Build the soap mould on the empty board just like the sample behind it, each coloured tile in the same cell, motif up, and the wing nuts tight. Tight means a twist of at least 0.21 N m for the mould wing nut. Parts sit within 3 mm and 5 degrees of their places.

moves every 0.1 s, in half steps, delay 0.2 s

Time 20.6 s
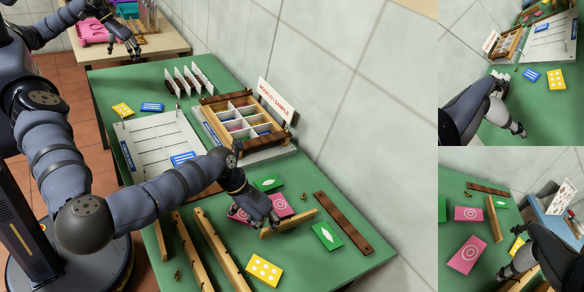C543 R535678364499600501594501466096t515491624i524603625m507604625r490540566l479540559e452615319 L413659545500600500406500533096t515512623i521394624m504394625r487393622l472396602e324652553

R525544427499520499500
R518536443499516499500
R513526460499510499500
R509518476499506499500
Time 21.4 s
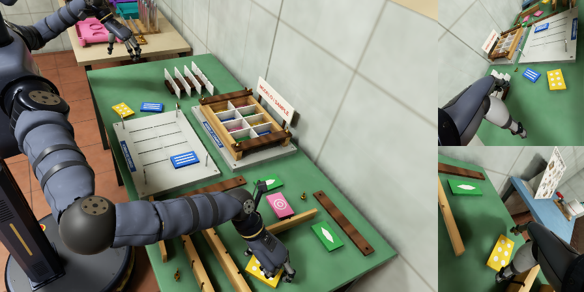C543 R543691341500600500585500448096t515491624i524603625m507604625r490540566l479540559e453617320 L413659545500600500406500533096t515512623i521394624m504394625r487393622l472396602e324651553

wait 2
R500514500
R500528500501500501500
R500530500
R501526501
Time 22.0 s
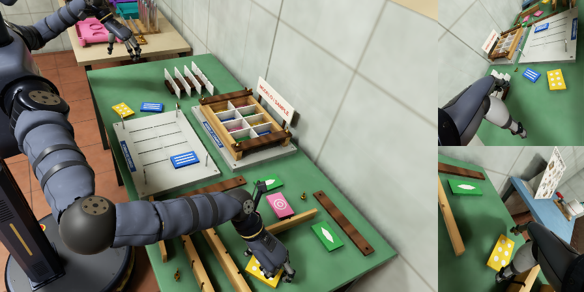C543 R543692341500600500585500448096t515491624i524603625m507604625r490540566l479540559e453617320 L413659545500600500406500533096t515512623i521394624m504394625r487393622l472396602e324651553

R500518500
R500510500
hold
hold
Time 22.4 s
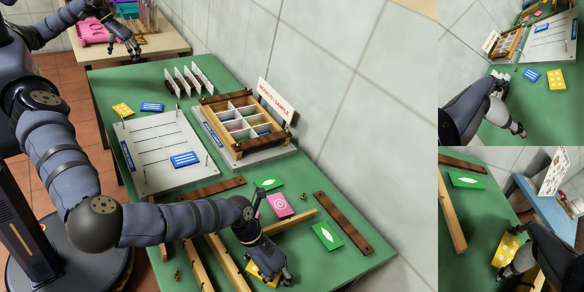C543 R543698341499600501585501448096t515491624i524603625m507604625r490540566l479540559e455618321 L413659545500600500406500533096t515512623i521394624m504394625r487393622l472396602e324651553

Rt500505500i500497500m500496500
Rt500506500i500489500m500489500
Rt500506500
Ri500496499m500495500
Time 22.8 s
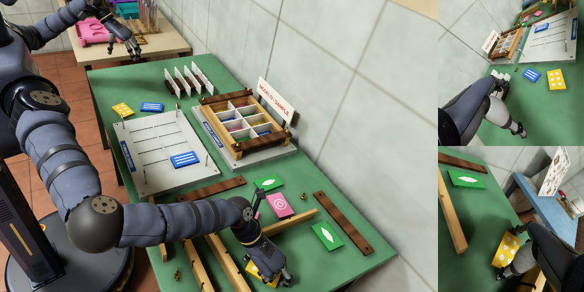C543 R543698341500600501585501448091t516494624i524600626m507601625r490540566l479540559e455618321 L413659545500600500406500533096t515512623i521394624m504394625r487393622l472396602e324651553

Rt500511502i499503500
Rt500527501i499495502m499491500r500500497l500500498
Rt501540499i499484503m499482499
Rt502541497i499479503m500477498r500500497l500500497
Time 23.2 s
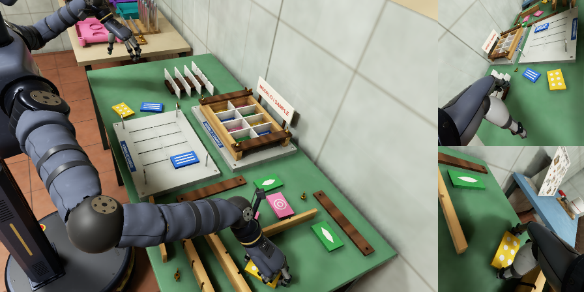C543 R543698341499600501585501448085t516497624i524597626m507597625r490540566l479540559e455618321 L413659545500600500406500533096t515512623i521394624m504394625r487393622l472396602e324651553

Rt502541496i499478501m500476497r500500497
Rr500500497l501501498
Ri499480501r500500497l501501498
Rt502542495r500500497l500501498
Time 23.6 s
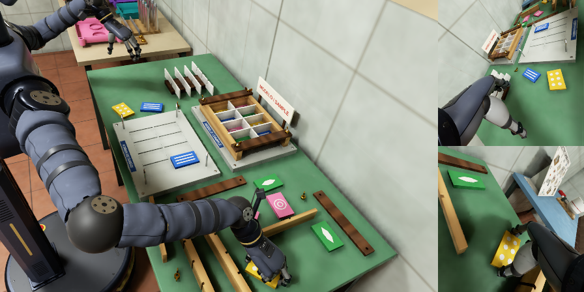C543 R543698341500600501585501448082t515499625i524596627m506596625r490540562l479540556e455618321 L413659545500600500406500533096t515512623i521394624m504394625r487393622l472396602e324651553

hold
Rr500501497l500500498
R500492500
R499484501t502542496l500501498
R497472506500498500500r499501499
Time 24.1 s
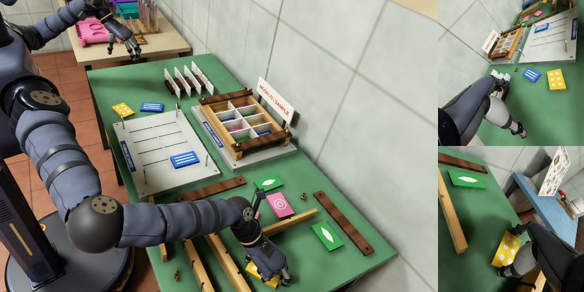C543 R543698341500600501585501448082t515499625i524596626m506596625r490540558l479541553e455618321 L413659545500600500406500533096t515512623i521394624m504394625r487393622l472396602e324651553

R495462511
R491452524500494500500
R486446541500490500500r500502499
R479440560500486500500
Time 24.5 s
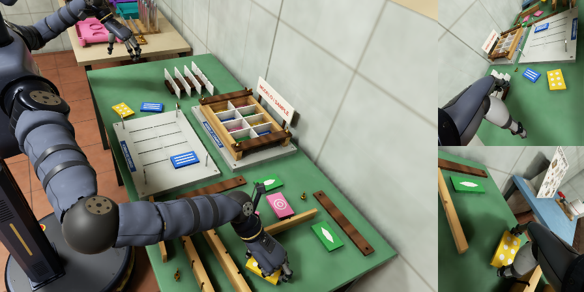C543 R543692343500600500586501448082t515499625i524596626m506596625r490542556l478542551e453617320 L413659545500600500406500533096t515512623i521394624m504394625r487393622l472396602e324651553

R474438574500484500500
R468448583500482500500
R463464589500478500500
R461474593501476501500
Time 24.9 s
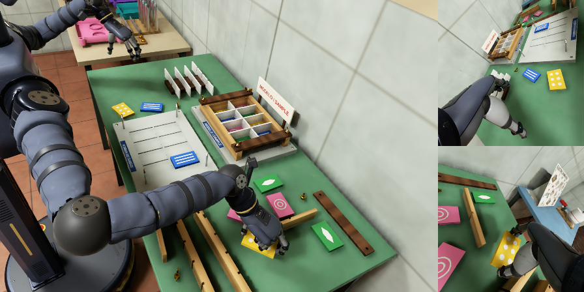C543 R539680355500600500590500457082t515499625i524596626m506596625r490543556l478542551e451615319 L413659545500600500406500533096t515512623i521394624m504394625r487393622l472396602e324651553

R460478594501478501500
R456478593499478501500
R454478592500476500500
R451478592501476501500
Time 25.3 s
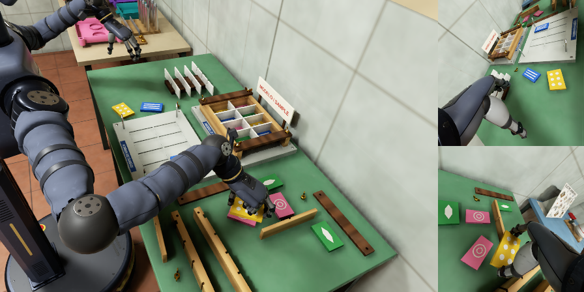C543 R530673375500600500596500473082t515499625i524596626m506596625r490543556l478542551e453616320 L413659545500600500406500533096t515512623i521394624m504394625r487393622l472396602e324651553

R449478589501478501500
R448478586500478500500
R448478586500478500500
R446478586501476501500e541506539
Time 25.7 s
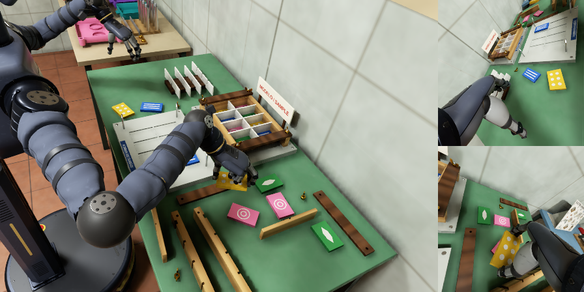C543 R519668396500600500600500491082t515499625i524596626m506596625r490543556l478542551e459619325 L413659545500600500406500533096t515512623i521394624m504394625r487393622l472396602e324651553

R443482586500476503500
R441488585500476500500
R437500584500476500500
R436508582501478501500
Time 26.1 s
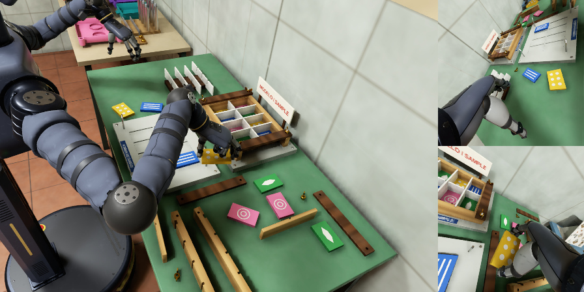C543 R507663415500600500600500508082t515499625i524596626m506596625r490543556l478542551e467621333 L413659545500600500406500533096t515512623i521394624m504394625r487393622l472396602e324651553

R436516579501478501500
R440532572500478500500e533522564
R444550565500480500500e527524559
R448566558501482501500
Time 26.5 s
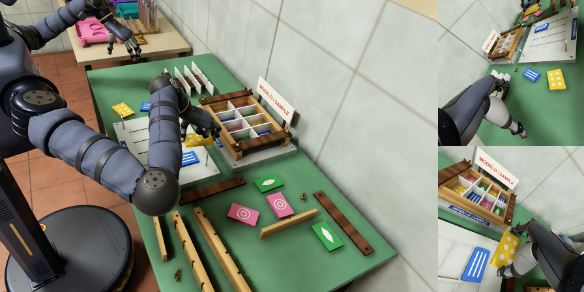C543 R493665433500600500597500526082t515499625i524596626m506596625r490543556l478542551e477625346 L413659545500600500406500533096t515512623i521394624m504394625r487393622l472396602e323651553

R453574549501484501500
R466568536500490500500
R478558523500494500500
R486542512500496500500
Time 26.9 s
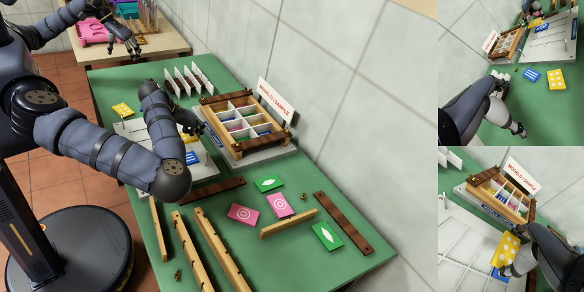C543 R482679447499600500592501539082t515499625i524596626m506596625r490543556l478542551e481633358 L413659545500600500406500533096t515512623i521394624m504394625r487393622l472396602e323651553

R493526504
R499512501
hold
hold
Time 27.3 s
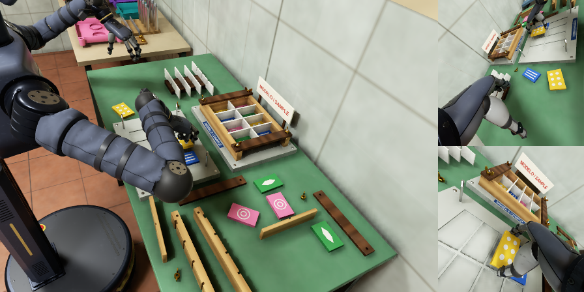C543 R478688450499600500591501542082t515499625i524596626m506596625r490543556l478542551e481638362 L413659545500600500406500533096t515512623i521394624m504394625r487393622l472396602e323651553

hold
hold
R497508497504498501500
R497514497507498504500
R498514496
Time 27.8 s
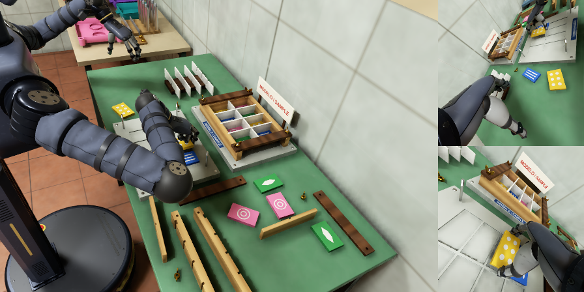C543 R478689450499600500591500542082t515499625i524596626m506596625r490543556l478542551e481639362 L413659545500600500406500533096t515512623i521394624m504394625r487393622l472396602e323651553

R501512499
R500512500
R499508501t500532499i499485501m500483499
R500504500t500511501i500495501m500494500
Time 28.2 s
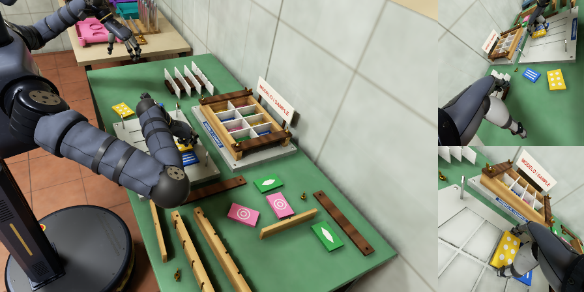C543 R478692450498600503590501543082t515499625i524596626m506596625r490543556l478542551e480640360 L413659545500600500406500533096t515512623i521394624m504394625r487393622l472396602e323651553

R499502499t500499500i500501500m500501500
Rt500499500i500503500m500502500
Rt500498500m500503500
Rt500497500i500503499m500504500
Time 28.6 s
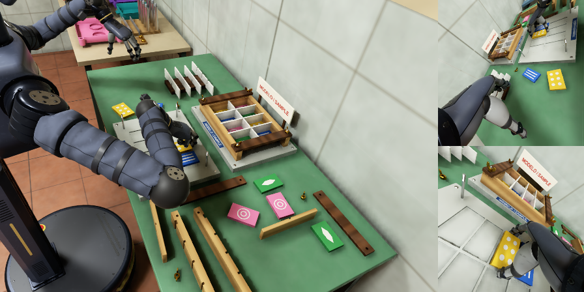C543 R478693450498600503590501543086t515497624i524597626m507597625r490543556l478542551e480640360 L413659545500600500406500533096t515512623i521394624m504394625r487393622l472396602e323651553

Ri500502500
Ri500499500m500504500
hold
hold
Rm500502500
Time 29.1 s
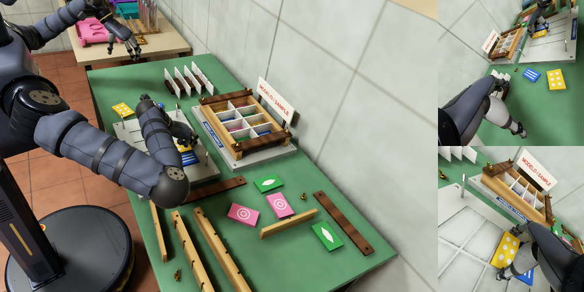C543 R478693450498600503590501543092t515493624i524599626m507601625r490543556l478542551e480640360 L413659545500600500406500533096t515512623i521394624m504394625r487393622l472396602e323651553

hold
hold
Rm500502501
hold
Rm500501501
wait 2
R504478498
R513454493e504470490
R533440479500502500500t500499500i500501500m500500499r500499502l500499501
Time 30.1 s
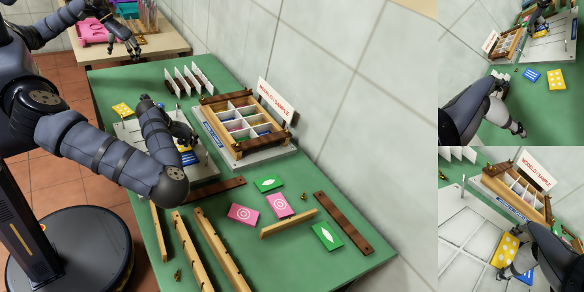C543 R478692450498600503590501543092t515493624i524598626m507602626r490543556l478542551e480640360 L413659545500600500406500533096t515512623i521394624m504394625r487393622l472396602e323651553

R554436466t500504500i500498499m500498499r500497510l501497508
R567440456500502500500t500513500i500490499m500489499r500497510
R574446451m500488500
R577448451500502500500t500504500i500496500m500489500l500500502
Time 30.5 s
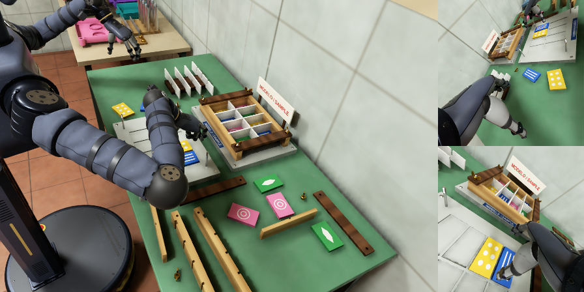C543 R487679444498600503591500542088t515496624i524596626m507601625r490541562l479539556e479632354 L413659545500600500406500533096t515512623i521394624m504394625r487393622l472396602e323651553

R575448453t500503500i500498500
R577452451499502499500t500505500i500497500m500499500
R579460448t500513500i500493500m500498500r500500498l500501498
R582482448499502499500t500503500i500498500m500497500r500501500l501500500
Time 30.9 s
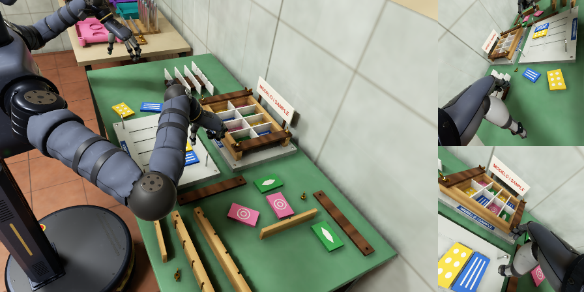C543 R501669435498600503591501541070t515504624i524589625m507589625r490540566l479539559e474625342 L413659545500600500406500533096t515512623i521394624m504394625r487393622l472396602e323651553

R584506447499504499500t500496500i500502500m500499500r500500501l500500501
R582526448i500503500r500500501
R579540448499502499500
R577546451499502499500
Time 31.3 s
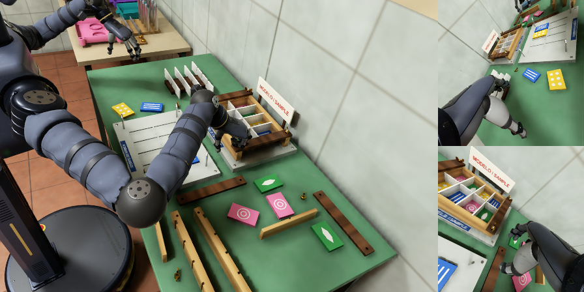C543 R522666422499600502592501539063t515509625i524586625m506587625r490540566l479539560e470623336 L413659545501600500406500533096t515512623i521394624m504394625r487393622l472396602e323651553

R577548451e501502501
R577548451500502500500
R577546451500504497500
R577548451
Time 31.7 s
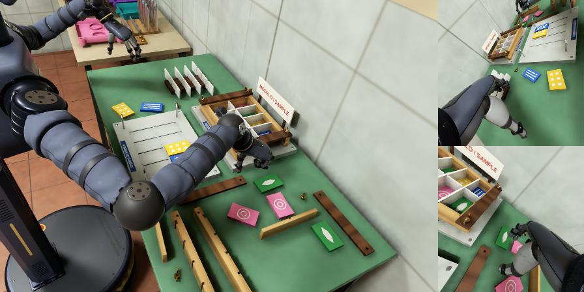C543 R537674412499600501592501538066t515506625i524587625m506587625r490540566l478539560e469623335 L413659545501600500406500533096t515512623i521394624m504394625r487393622l472396602e323651553

R575546453499502499500
R564540459
R550536468499502499500
R533526479
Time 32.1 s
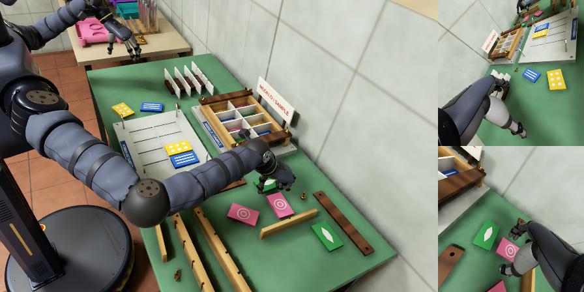C543 R556686400499600500593501536066t515506625i524587625m506587625r490540566l478539560e472626339 L413659545500600500406500533096t515512623i521394624m504394625r487393622l472396602e323651553

R521516487
R511508494
R503502500
hold
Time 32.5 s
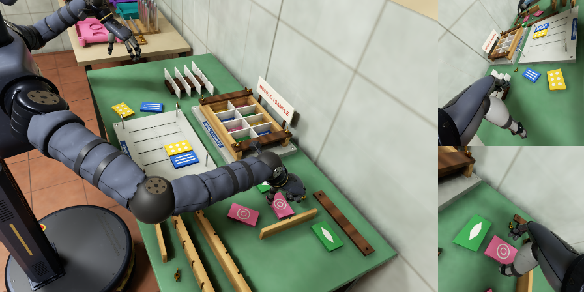C543 R563691395499600500593501536066t515506625i524587625m506587625r490540566l478539560e474629343 L413659545500600500406500533096t515512623i521394624m504394625r487393622l472396602e323651553

hold
hold
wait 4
R499514501
R500528500501500499500
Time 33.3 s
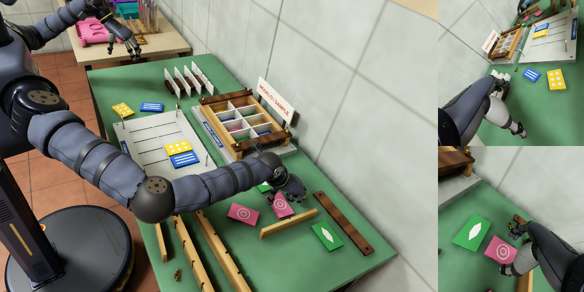C543 R563691395500600500593501536066t515506625i524587625m506587625r490540566l478539560e474629343 L413659545500600500406500533096t515512623i521394624m504394625r487393622l472396602e323651553

R500530500
R500524500
R500516500
R500508500
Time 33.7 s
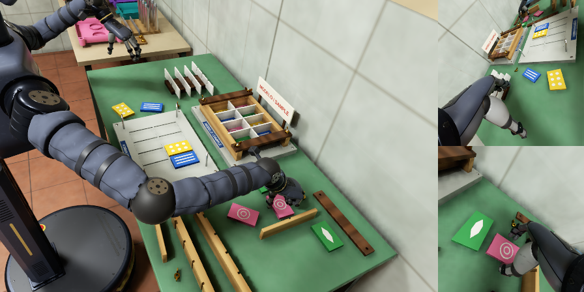C543 R563696395500600500593500536066t515506625i524587625m506587625r490540566l478539560e474631344 L413659545500600500406500533096t515512623i521394624m504394625r487393622l472396602e323651553

R500504500
hold
hold
Rt500504500i500496500m500496500
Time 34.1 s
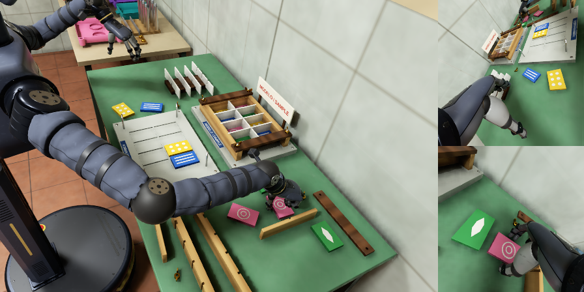C543 R563698395500600500593500536066t515506625i524587625m506587625r490540566l478539560e475632344 L413659545500600500406500533096t515512623i521394624m504394625r487393622l472396602e323651553

Rt500512500i500488500m500488500
Rt500509500i500496500m500496500r500500499l501500499
Rt500501500i500498500m500498500r499500500
Rt500507499i500495499m500496499
Rt501522496i499487498m499487497r500500498l500500498
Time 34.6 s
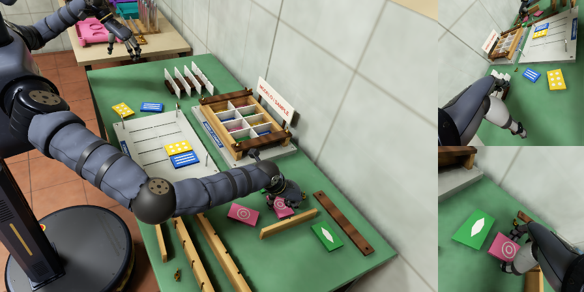C543 R563698395500600500593500536052t515513625i524580625m506580625r490540566l479539560e475632344 L413659545500600500406500533096t515512623i521394624m504394625r487393622l472396602e323651553

Rt503537490i498481497m499481495r501500497l500500497
Rt503538489i498480497m499481495
Rt504540488i498478496m500480495r500500497l501501497
Rt503539488r500500497
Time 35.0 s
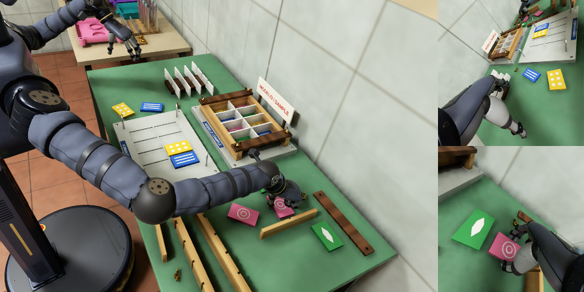C543 R563698395500600500593500536048t515515624i524578625m506578625r490540564l479539557e475632344 L413659545500600500406500533096t515512623i521394624m504394625r487393622l472396602e323651553

Rt503535490i499481496m500482495r500500497l501501498
Rt502529493i499485497m499485496r500500497l500500498
Rt502523495i499488498m499488497l500500498
Rt501516497i499491499m500492498r500501497l500500498
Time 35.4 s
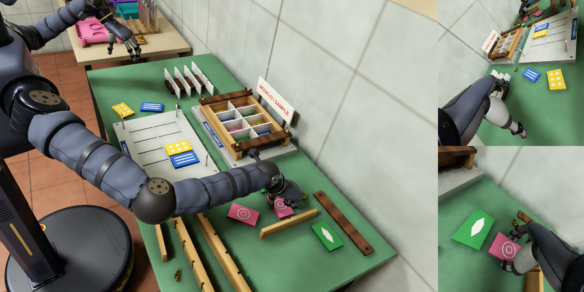C543 R563698395500600500593500536048t515515624i524578625m507578625r490540560l479540554e475632344 L413659545500600500406500533096t515512623i521394624m504394625r487393622l472396602e323651553

R500492500t501514498i499493499m500493499l500501498
R497484500t501513498
R494472503500498500500t501519497i499491499m500491498r499501499
R489462509500494500500t502527495i499487498m500488497l500501500e500478492
R478454520500488500500t502531493i499485497m499485496r499502499e494478486
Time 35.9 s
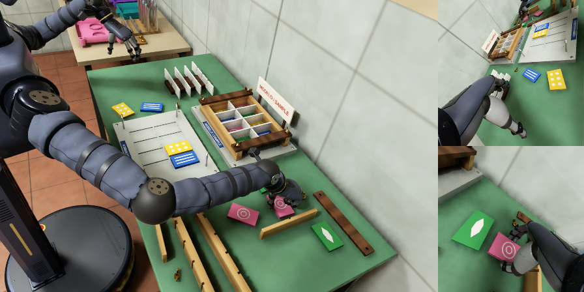C543 R563697395500600500593500536049t515514624i524578625m506578625r491541557l479541551e474631344 L413659545500600500406500533096t515512623i521394624m504394625r487393622l472396602e323651553

R463448531500482500500t502531493i499484497
R447444541500476500500t502530493
R439438550500472500500t502529494i498485498m500486496
R435438554500470500500t502528494i498486498m500487496
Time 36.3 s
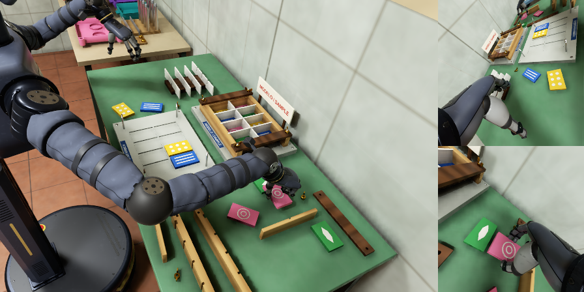C543 R558687400500600500590500544048t515514624i524578625m506578625r490543556l478542551e473627341 L413659545500600500406500533096t515512623i521394624m504394625r487393622l472396602e323651553

R434438555500468503500t502526495i499487498m500488497
R435436557500468503500t502524496i499488498m500489497
R436438555501468501500t502523496i499489498m500490497
R432446557501466501500t502522496i499490498
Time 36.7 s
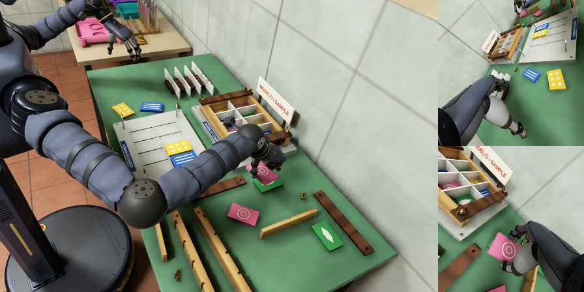C543 R544673411501600500578500563048t515514624i524577626m506578625r490543556l478542551e471624337 L413659545500600500406500533096t515512623i521394624m504394625r487393622l472396602e323651553

R428456558500466500500t502521497
R428474561500464500500t502523496
R427490563500464503500t502527495i499488498m499488497e512496514
R424496563500464503500t502529494i499487498m499487497
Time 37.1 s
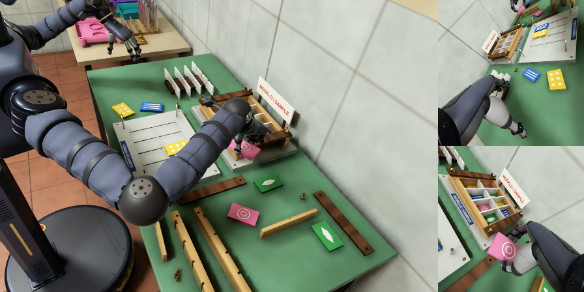C543 R529662424501600500560499580049t515514624i524577625m507578625r490543556l478542551e471622338 L413659545500600500406500533096t515512623i521394624m504394625r487393622l472396602e323651553

R425498561500464500500i499486498
R424510563500464500500
R427520563501464501500t502527494
R428532561501464501500
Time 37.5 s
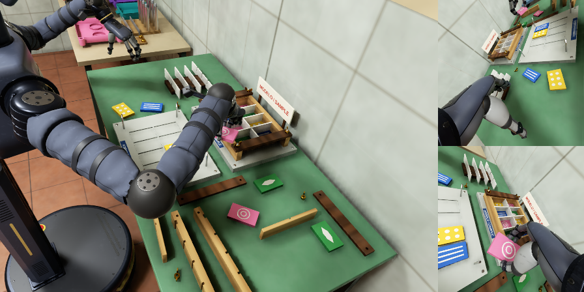C543 R512660438500600500535500594048t515514624i524577625m506578625r490543556l478542551e474623342 L413659545500600500406500533096t515512623i521394624m504394625r487393622l472396602e324652553

R427542560500464500500
R427546560500466500500t502525495i499487498m500488497
R428544561501466501500e520522552
R427544560501466501500e518522556
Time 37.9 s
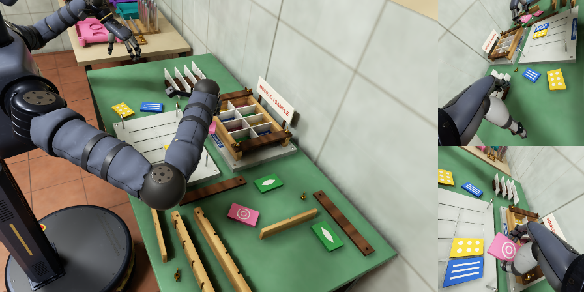C543 R496667452500600500508500600048t515514624i524578625m506578625r490543556l478542551e479627350 L413659545500600500406500533096t515512623i521394624m504394625r487393622l472396602e324652553

R427544560500464500500t502524495i499488498m500489497e519522562
R427544560500464500500
R431542558500468500500t502523496
R443540548500474500500m499489497
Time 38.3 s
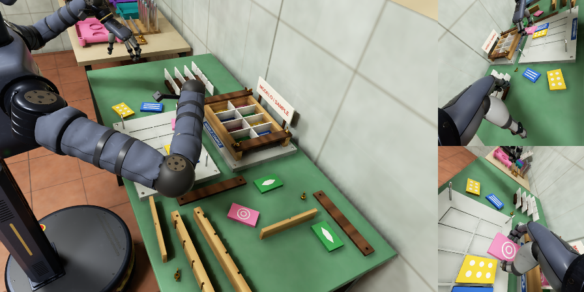C543 R480677465500600500481500598048t515514624i524578625m507578625r490543556l478542551e483632363 L413659545500600500406500533096t515512623i521394624m504394625r487393622l472396602e323651553

R456534535501480501500
R472528521501486501500
R486520509t502525495
R496510504500498500500
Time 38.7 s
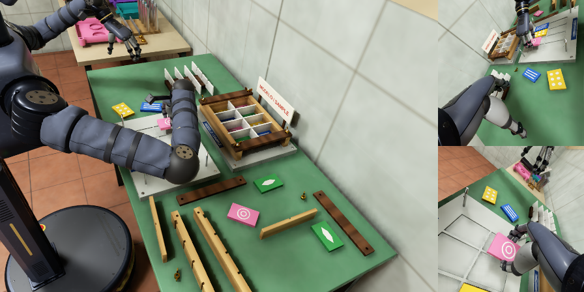C543 R467686476500600500461500592049t515514624i524577625m506578625r490543556l478542551e485638376 L413659545500600500406500533096t515512623i521394624m504394625r487393622l472396602e324651553

hold
hold
hold
hold
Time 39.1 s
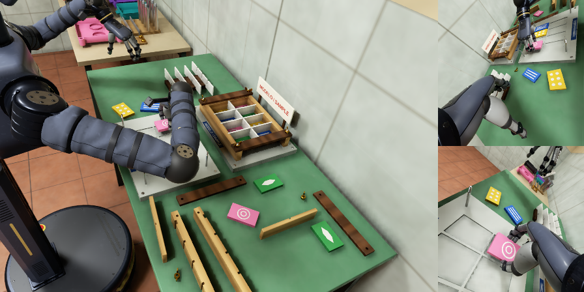C543 R465689478499600500458500591049t515514624i524578625m506578625r490543556l478542551e485640378 L413659545500600500406500533096t515512623i521394624m504394625r487393622l472396602e324651553

hold
R499506499
R497514500501500501500
R497516500
R500512500
R500508500
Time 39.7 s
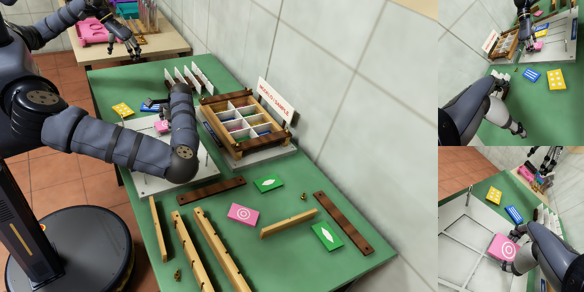C543 R465690478499600500458499591049t515514624i524578625m506578625r490543556l478542551e484641378 L413659545500600500406500533096t515512623i521394624m504394625r487393622l472396602e324651553

R500508500t501519497i499491499m500491498
Rt500507500i500497500m500497500
Rt500499500i500501500m500501500
R499500499t500498500i500502500m500502500
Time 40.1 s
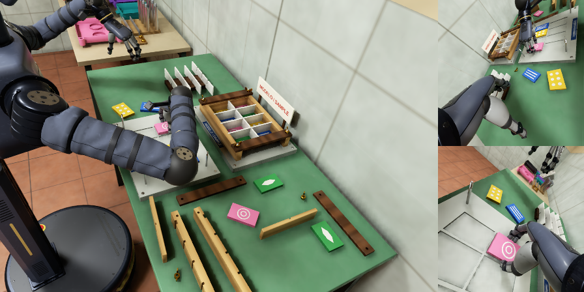C543 R465693478499600500458499591049t515514624i524578625m506578625r490543556l478542551e484642378 L413659545500600500406500533096t515512623i521394624m504394625r487393622l472396602e324651553

Rt500498500i500503500m500503500
Rt500497500i500504500m500504500
R500500500t500496500i500505500m500507500r500498504l501498503
Rt500497500m500507500r500499504l500499503
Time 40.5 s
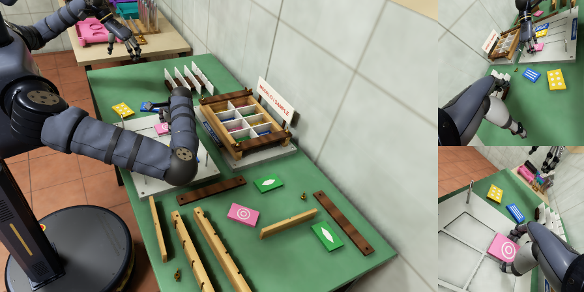C543 R465693478499600501458499591054t515511625i524580626m507580625r490543556l478542551e484642378 L413659545500600500406500533096t515512623i521394624m504394625r487393622l472396602e324651553

Rt500499500r500498507l500498505
Rl500499503
Rr500499505
Rm499500500r500500502l501500502
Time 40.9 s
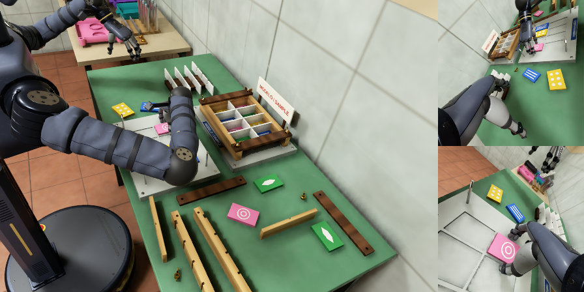C543 R465693478499600500458499591063t515508625i524585626m507587625r490541561l478540555e484642378 L413659545500600500406500533096t515512623i521394624m504394625r487393622l472396602e324651553

Rm500499500r500500502
Rm500498500
Rl500500502
R500496500
R503476497
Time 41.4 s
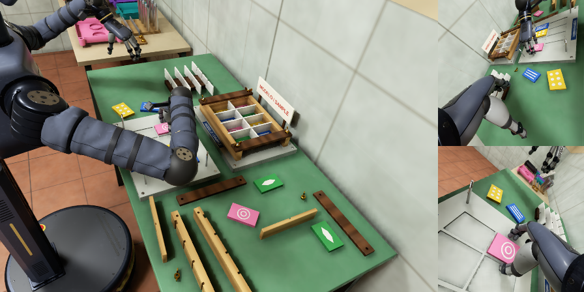C543 R465693478499600500458499591063t515508625i524585626m506586625r490540566l479540558e484642378 L413659545500600500406500533096t515512623i521394624m504394625r487393622l472396602e324651553

R510454493500504500500
R532446478500516500500
R556446465500528500500t500496500i499505500m500504500
R567452456500532500500t500487500i499514500m500513500e497462445
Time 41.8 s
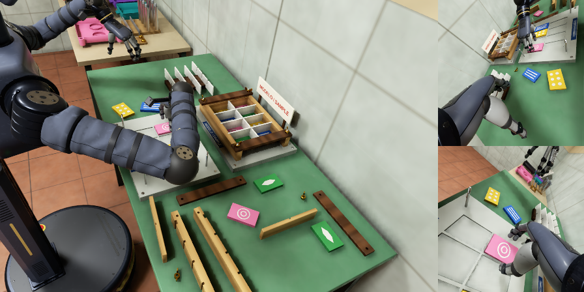C543 R467686476499600501460499592062t515508625i524585626m506586625r490540566l478539560e484640377 L413659545500600500406500533096t515512623i521394624m504394625r487393622l472396602e324651553

R572458453500534500500t500483499i500517499m500517500
R572460453500536500500i500512499
R572460453499536499500
R572460453499534499500
